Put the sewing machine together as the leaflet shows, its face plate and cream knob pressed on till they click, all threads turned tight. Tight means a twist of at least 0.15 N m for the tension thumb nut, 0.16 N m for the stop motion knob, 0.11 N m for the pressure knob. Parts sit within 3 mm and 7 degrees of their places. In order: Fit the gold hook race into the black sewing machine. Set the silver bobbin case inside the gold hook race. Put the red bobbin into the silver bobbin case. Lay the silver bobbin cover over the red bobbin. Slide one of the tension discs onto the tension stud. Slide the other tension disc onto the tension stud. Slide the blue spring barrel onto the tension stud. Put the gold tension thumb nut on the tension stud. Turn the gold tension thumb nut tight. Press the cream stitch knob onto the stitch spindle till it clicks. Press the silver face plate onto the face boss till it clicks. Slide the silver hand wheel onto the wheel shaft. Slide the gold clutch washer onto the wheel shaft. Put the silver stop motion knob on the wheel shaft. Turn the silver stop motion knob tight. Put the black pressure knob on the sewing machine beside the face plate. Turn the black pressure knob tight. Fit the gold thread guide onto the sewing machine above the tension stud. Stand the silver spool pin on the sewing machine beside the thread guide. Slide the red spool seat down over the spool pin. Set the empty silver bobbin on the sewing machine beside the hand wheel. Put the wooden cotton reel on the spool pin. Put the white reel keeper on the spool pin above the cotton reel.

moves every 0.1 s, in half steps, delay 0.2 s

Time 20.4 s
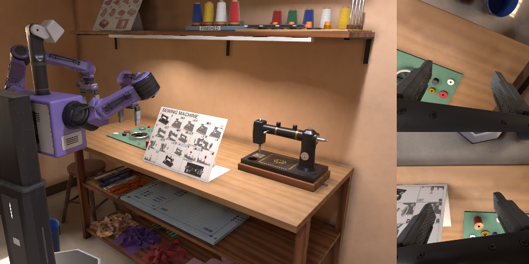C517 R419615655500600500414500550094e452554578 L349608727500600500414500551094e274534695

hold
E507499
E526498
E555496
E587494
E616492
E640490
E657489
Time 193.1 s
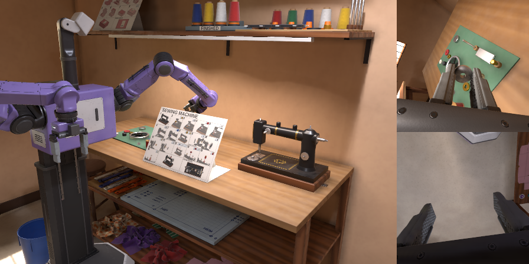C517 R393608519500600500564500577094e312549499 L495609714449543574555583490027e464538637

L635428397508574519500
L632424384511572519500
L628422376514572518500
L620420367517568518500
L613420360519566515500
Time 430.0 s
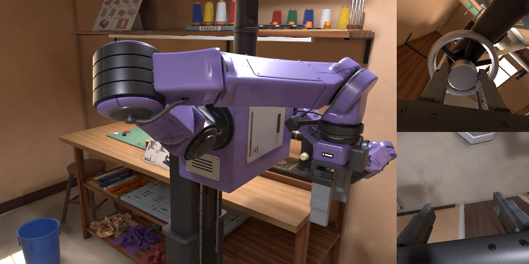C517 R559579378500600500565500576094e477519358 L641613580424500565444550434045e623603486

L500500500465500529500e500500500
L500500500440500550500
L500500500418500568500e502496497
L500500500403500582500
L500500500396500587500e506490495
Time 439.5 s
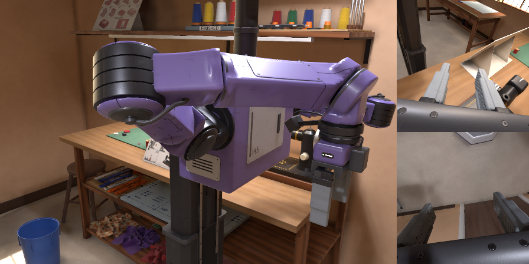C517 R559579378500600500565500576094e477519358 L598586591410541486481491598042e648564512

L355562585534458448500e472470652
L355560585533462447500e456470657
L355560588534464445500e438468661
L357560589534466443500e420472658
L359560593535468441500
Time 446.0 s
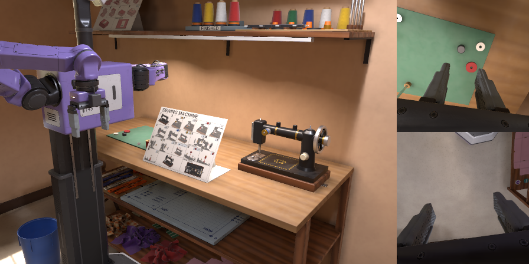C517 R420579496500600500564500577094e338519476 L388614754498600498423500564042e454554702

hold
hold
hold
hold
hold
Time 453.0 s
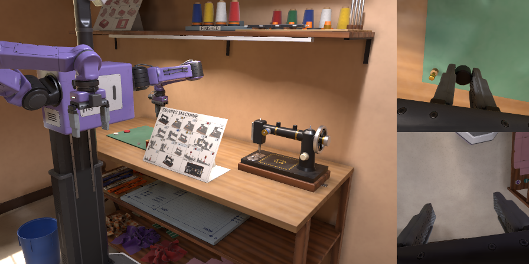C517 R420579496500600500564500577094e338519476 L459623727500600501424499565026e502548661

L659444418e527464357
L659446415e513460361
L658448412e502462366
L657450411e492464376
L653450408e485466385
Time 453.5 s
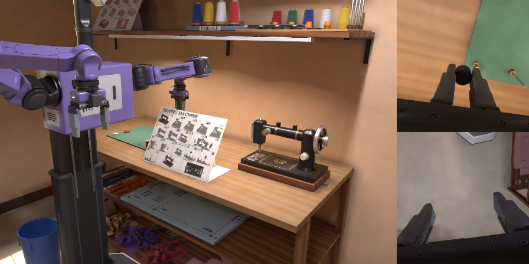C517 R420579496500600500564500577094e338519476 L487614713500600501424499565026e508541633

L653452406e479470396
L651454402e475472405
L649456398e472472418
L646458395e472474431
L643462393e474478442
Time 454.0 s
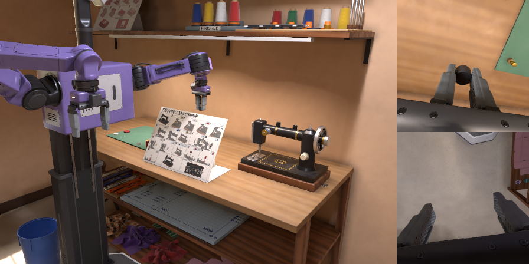C517 R420579496500600500564500577094e338519476 L516605695500600501424500565026e504535612

L640464390e477482452
L639466388e479484461
L637468384e484488472
L634472378e489494479
L632476374498500499500e493494490
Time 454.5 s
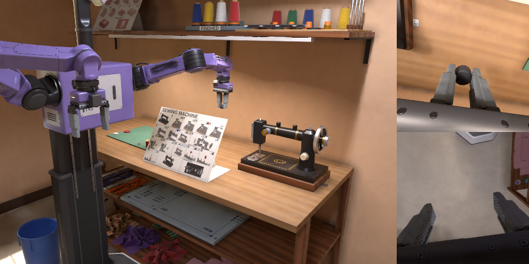C517 R420579496500600500564500577094e338519476 L546597671500600501424499565026e499532602

L629478372e500500497
L627480368e505504506
L621484366e512512514
L611488371e517518523
L588492391498500499500e519518527
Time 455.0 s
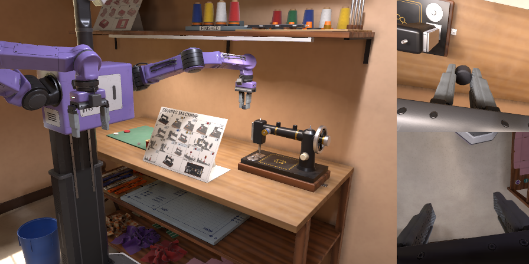C517 R420579496500600500564500577094e338519476 L571593646500600501424499565026e499532602

L566494417e518516526
L539496452
hold
hold
L501500498
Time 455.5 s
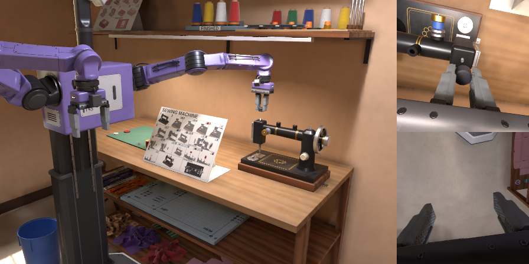C517 R420579496500600500564500577094e338519476 L581592633500600500424500565026e502535606

hold
hold
hold
hold
hold
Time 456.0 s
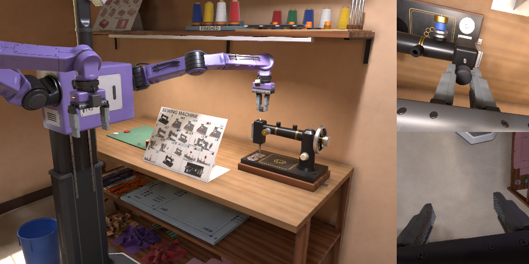C517 R420579496500600500564500577094e338519476 L581592632500600500424500565026e502535606

L497506500
L496514499
L494526498
L492532497502502501500
L494530498
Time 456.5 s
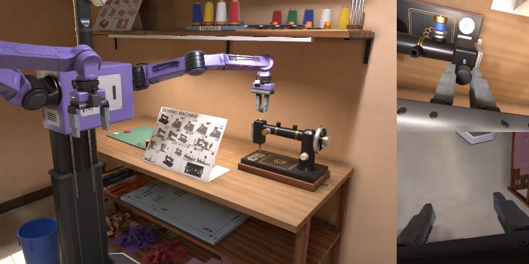C517 R420579496500600500564500577094e338519476 L581595632500600500424500565026e502535605

L496524499
L497516500500500500500
hold
hold
hold
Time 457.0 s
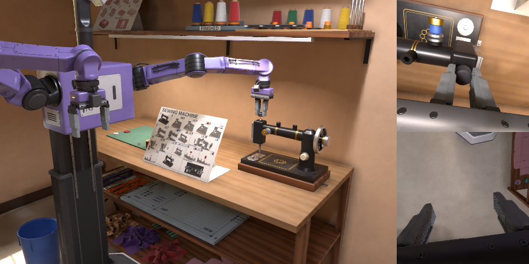C517 R420579496500600500564500577094e338519476 L580599632500600501424499565026e501537604

hold
hold
hold
L498500499
L498504499
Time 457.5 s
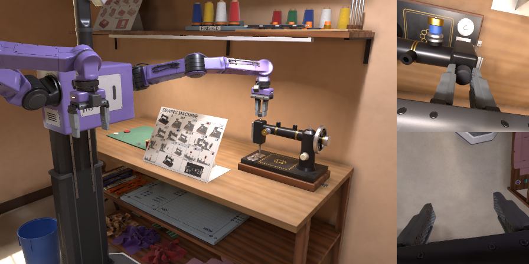C517 R420579496500600500564500577094e338519476 L580599632500600501424500565026e501537603

L498506499
L500508500
L500508500
L500510500
L500510500
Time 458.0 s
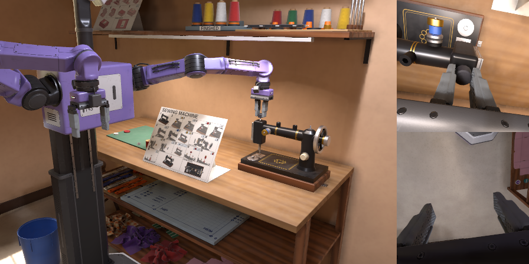C517 R420579496500600500564500577094e338519476 L580600632500600501424500565026e501538603

L500510500
L500510500
L500512500
L500510500
hold
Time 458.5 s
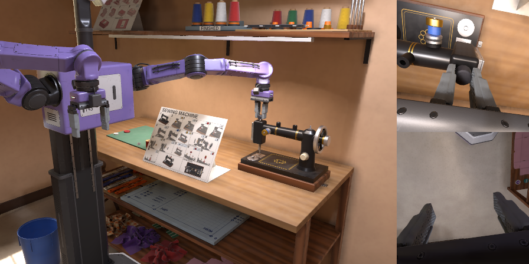C517 R420579496500600500564500577094e338519476 L580602632500600501424499565026e502539603

L500502500500500497500
hold
hold
hold
hold
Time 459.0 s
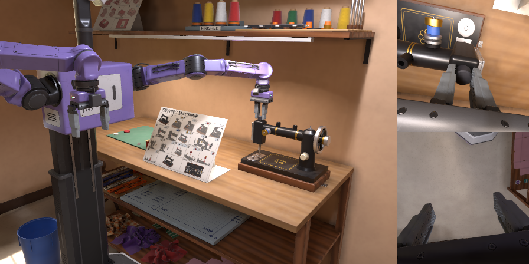C517 R420579496500600500564500577094e338519476 L580602632501600501424500565026e501539603

L500502500500500500500
hold
hold
hold
hold
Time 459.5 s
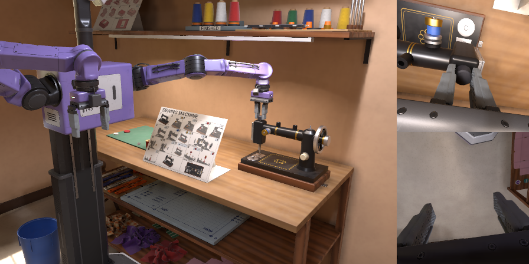C517 R420579496500600500564500577094e338519476 L580602632501600501424500565026e501539603

L500504500499522502500e500508500
L498506499499548502500
L498506499499584502500
L500508500499614502500e500508500
L500508500499636502500e500508500
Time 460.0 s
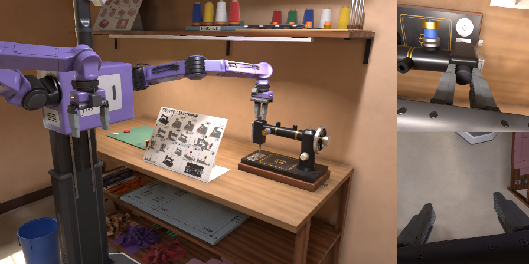C517 R420579496500600500564500577094e338519476 L580602632500600501438500578026e502539603

L500508500499646502500e501514498
L500508500500650500500e502510497
L500508500500650500500e501510496
L500508500500650500500e502510497
L500508500502650501500e502512497
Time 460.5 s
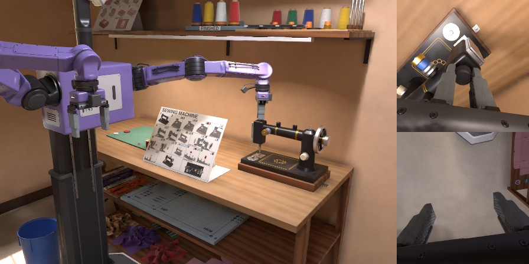C517 R420579496500600500564500577094e338519476 L580602632501600500526500596026e502541602

L500508500502650501500e500508497
L500508500502652501500e501510498
L500508500500652500500e500510497
L500508500502652501500e504514498
L500508500502650501500e502514497
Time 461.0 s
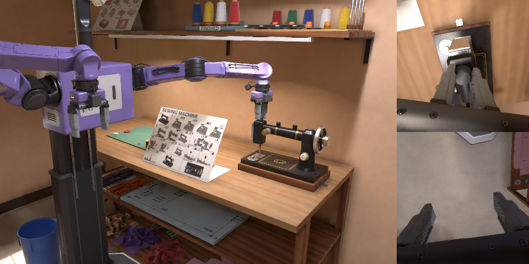C517 R420579496500600500564500577094e338519476 L580602632500600500595500530026e502542602

L501508498500650500500e501512498
L501508498500650500500e500512497
L501508498500648500500e500512497
L501508498500630500500e501516496
L501508498500604500500
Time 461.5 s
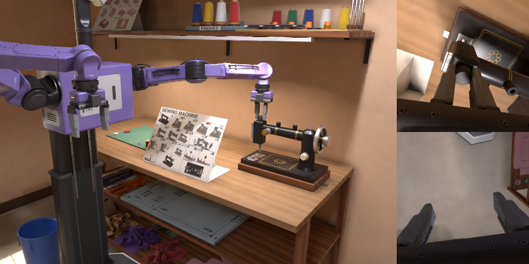C517 R420579496500600500564500577094e338519476 L580602632500600500577500436026e502544602

L501508498500566500500
L500508500500536500500
hold
hold
hold
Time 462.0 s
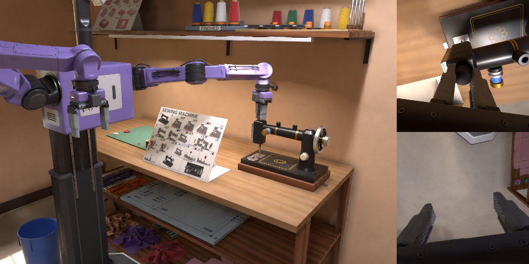C517 R420579496500600500564500577094e338519476 L580602632500600500541500409026e502545602

hold
hold
L501508498500500500510
L501506498
L501498498500496500500
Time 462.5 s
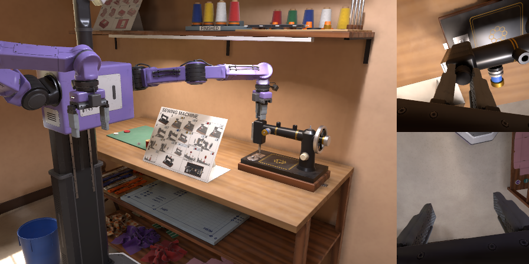C517 R420579496500600500564500577094e338519476 L580603632500600500540500408036e502545602

L500494500500478500500
L497494500500454500500
L497498500500418500500
L499500502500390500500e500496500
L500500500500368500500
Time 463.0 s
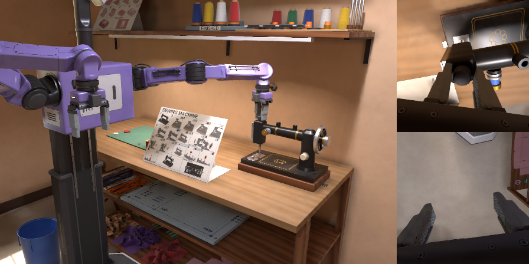C517 R420579496500600500564500577094e338519476 L580603632500600500563500422036e502544602

L500500500502360501500
L500500500500356500500e499492502
L500500500500356500500
L500500500500354500500
L500500500500354500500e500492503
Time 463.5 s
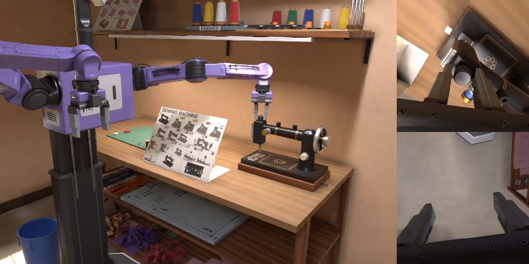C517 R420579496500600500564500577094e338519476 L580603632500600500600500494036e502543602

L500500500499354502500
L500500500500356500500e500498500
L500500500500356500500
L498500499500356500500e501500498
L498500499500354500500
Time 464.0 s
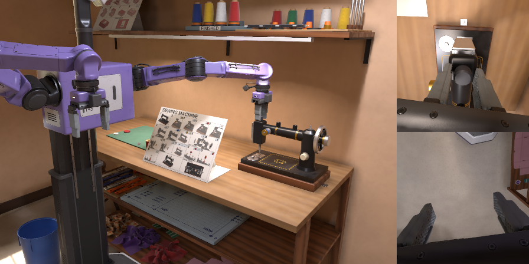C517 R420579496500600500564500577094e338519476 L580603632500600500561500579036e502541602

L499500502500354500500
L500500500500354500500e500494503
L499500502499356502500
L500500500499356502500e499498504
L500498500500356500500
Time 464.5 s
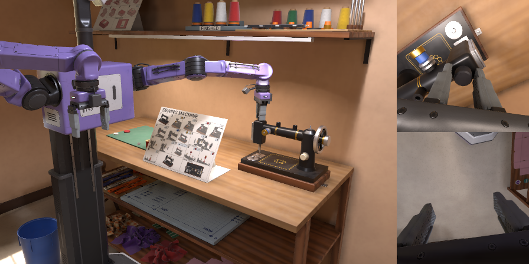C517 R420579496500600500564500577094e338519476 L580603632500600500469500595036e502540603

L500498500500354500500
L500498500500354500500e499494502
L500500500500354500500
L500500500500358500500e501504498
L500500500500376500500
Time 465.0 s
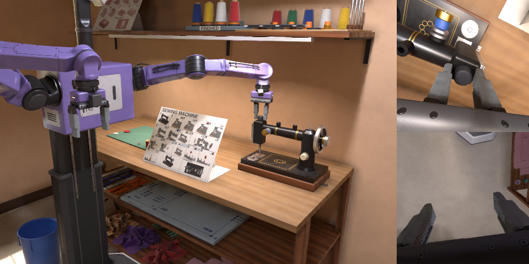C517 R420579496500600500564500577094e338519476 L580603632500600500404500527036e502539603

L500500500500402500500
L500500500500436500500
L500500500500466500464
hold
hold
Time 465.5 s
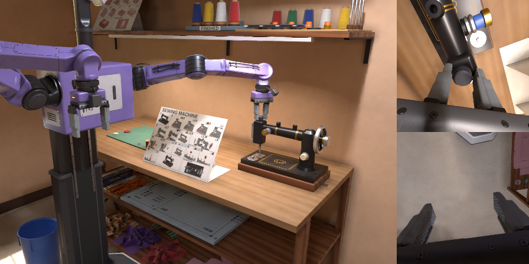C517 R420579496500600500564500577094e338519476 L580603632500600500406500466027e502539604

hold
L500500500500504500500
L500500500500522500500
L500500500500546500500
L500500500500582500500e500506497
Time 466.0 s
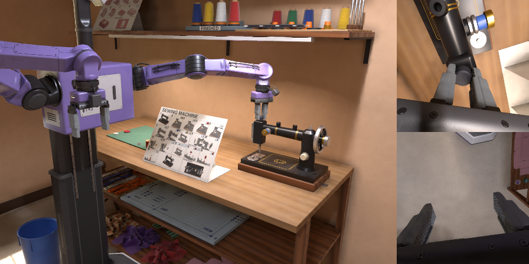C517 R420579496500600500564500577094e338519476 L580603632500600500406500466026e502539604

L500500500500612500500
L500500500500632500500
L500500500500640500500e500506497
L500500500500644500500
L500500500500644500500
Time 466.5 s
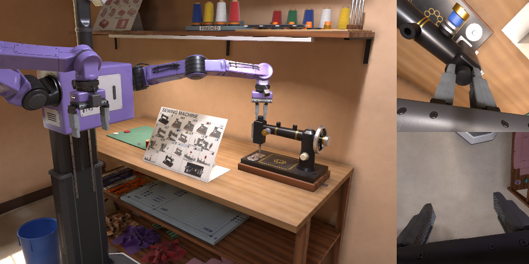C517 R420579496500600500564500577094e338519476 L580603632500600500406500534026e502539603

L500500500500646500500e500506497
L500500500500646500500
L500500500500646500500e501510496
L500500500500644500500
L500500500500644500500
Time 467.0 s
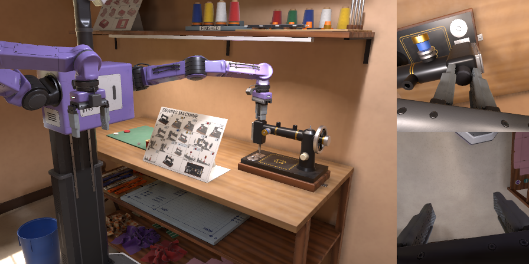C517 R420579496500600500564500577094e338519476 L580603632500600500485500599026e502540603

L500500500500646500500e500508497
L500500500498646499500
L500500500500646500500e501512496
L500500500500646500500
L500500500500646500500
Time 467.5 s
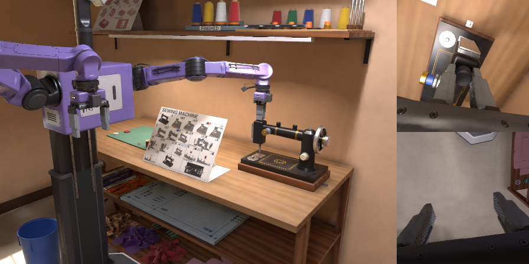C517 R420579496500600500564500577094e338519476 L580603632500600500566500575026e502541602

L500500500500646500500e500508497
L500500500500644500500
L500500500500644500500e501514496
L500500500500646500500
L498500499498646499500
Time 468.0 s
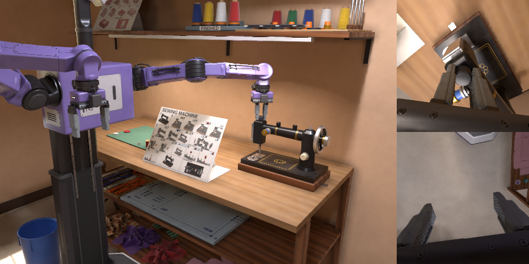C517 R420579496500600500564500577094e338519476 L580603632500600500598500478026e502543602

L498500499498642499500e501512496
L498500499500624500500
L498500499500600500500
L498500499500564500500
hold
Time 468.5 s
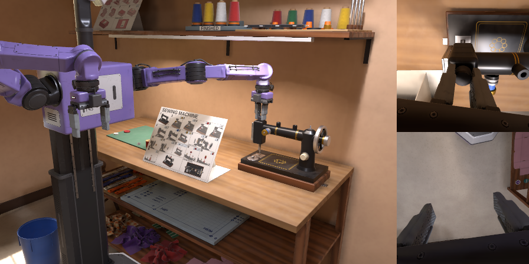C517 R420579496500600500564500577094e338519476 L580603632500600501553500415026e502545601

hold
hold
hold
hold
hold
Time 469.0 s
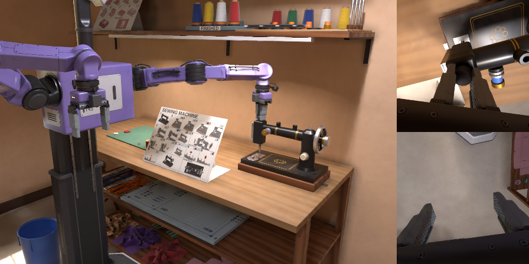C517 R420579496500600500564500577094e338519476 L580603632500600501540500408026e502545601

L498500499500500500510
L498500499500496500500
L500500500500478500500
L500500500500454500500
L502500501500418500500e502496504
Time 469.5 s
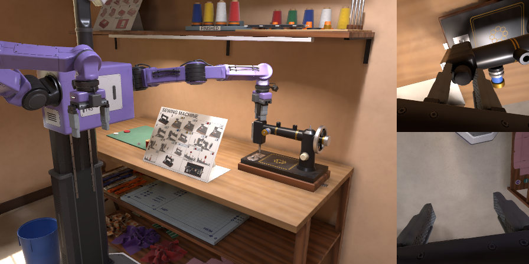C517 R420579496500600500564500577094e338519476 L580603632500600501542501409036e502545601

L500500500500390500500
L500500500500370500500e500494503
L500500500500362500500
L500500500500358500500e502496504
L500498500500356500500
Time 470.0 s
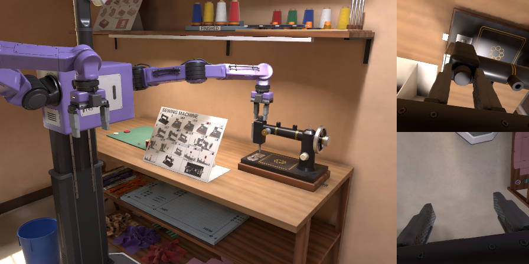C517 R420579496500600500564500577094e338519476 L580603632500600500590500457036e502543602

L500498500500356500500
L500500500500356500500e500494503
L499500502500356500500
L499500502500356500500
L500500500500356500500e499496502
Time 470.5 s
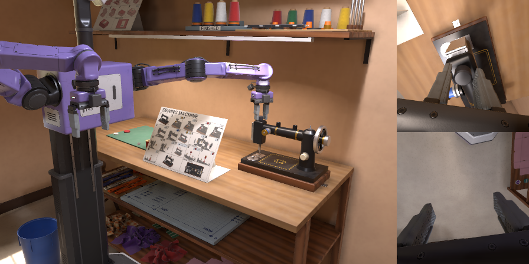C517 R420579496500600500564500577094e338519476 L580603632500600500587500549036e502542602

L500500500500356500500
L500500500500356500500
L500500500500356500500e499496502
L500498500500356500500
L500500500500356500500
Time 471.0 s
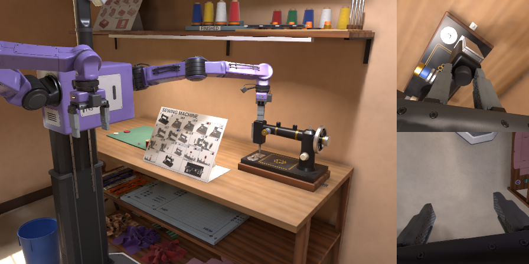C517 R420579496500600500564500577094e338519476 L580603632500600500509500600036e502540603

L500500500500356500500e499496502
L498500499500356500500
L500498500500356500500e498500499
L500498500500356500500
L500498500500356500500
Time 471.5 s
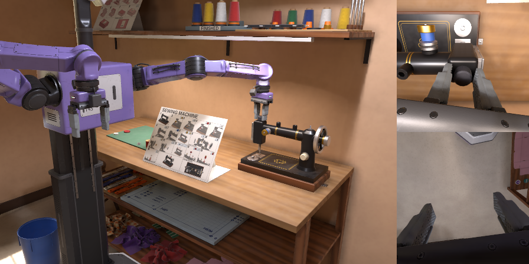C517 R420579496500600500564500577094e338519476 L580603632500600500423500564036e502539603

L500500500500360500500e499496502
L500500500500376500500
L500500500500402500500
L500500500500436500500
hold
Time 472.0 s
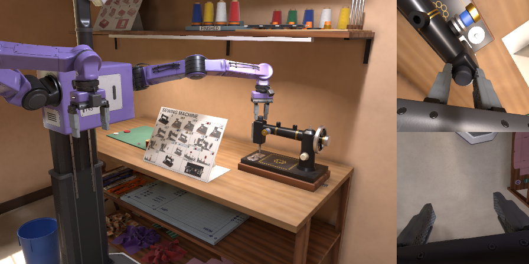C517 R420579496500600500564500577094e338519476 L580603632500600500402500482036e502539604

hold
hold
hold
L500500500500500500464
hold
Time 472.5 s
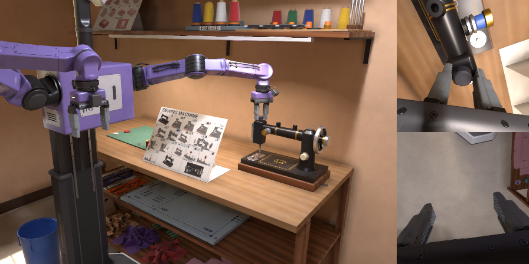C517 R420579496500600500564500577094e338519476 L580603632500600500405500467035e502538604

hold
hold
L500500500500504500500
L500500500500522500500
L500500500500546500500e498506496
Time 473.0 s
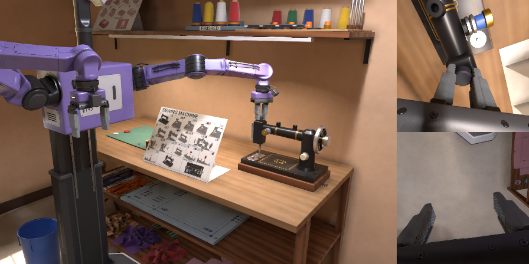C517 R420579496500600500564500577094e338519476 L580603632500600500405500468026e502538604

L500500500500580500500
L500500500500610500500
L500500500500630500500e500506497
L500500500500640500500
L500500500500642500500e499508494
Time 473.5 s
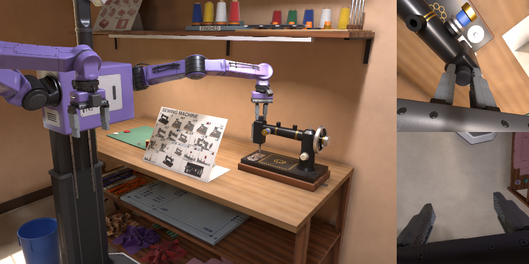C517 R420579496500600500564500577094e338519476 L580603632500600500402500519026e502539604

L500500500500644500500
L500500500500644500500e500504497
L500500500500644500500
L500500500500644500500e500506497
L500500500500644500500
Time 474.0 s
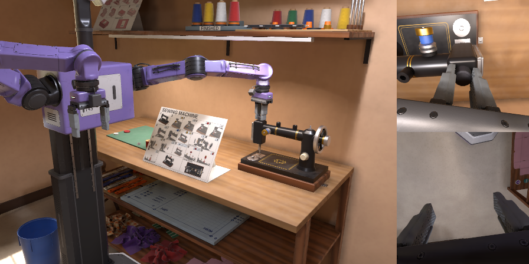C517 R420579496500600500564500577094e338519476 L580603632500600500459500591026e502540603

L500500500500644500500e501510496
L500500500500644500500
L500500500500644500500e501512496
L500500500500644500500
L500500500500644500500
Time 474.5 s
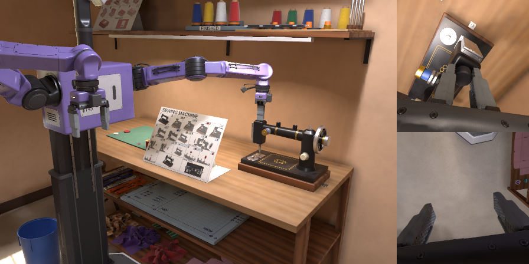C517 R420579496500600500564500577094e338519476 L580603632500600500560500580026e502541602

L500500500500644500500e501508498
L500500500500646500500
L500500500500646500500e501514496
L500500500500646500500
L500500500500644500500
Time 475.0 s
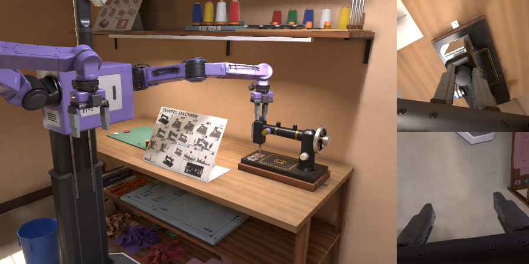C517 R420579496500600500564500577094e338519476 L580603632500600500600500506026e502542602

L498500499500644500500e502512497
L498500499500640500500
L498500499500622500500
L498500499500598500500
L498500499500564500500
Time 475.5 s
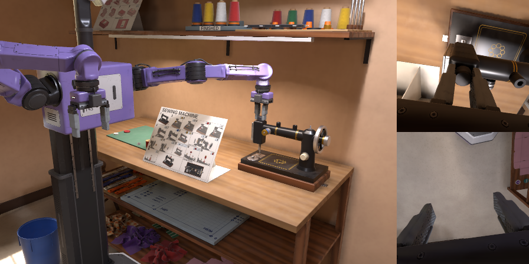C517 R420579496500600500564500577094e338519476 L580603632500600500564500423026e502544601

hold
hold
hold
hold
hold
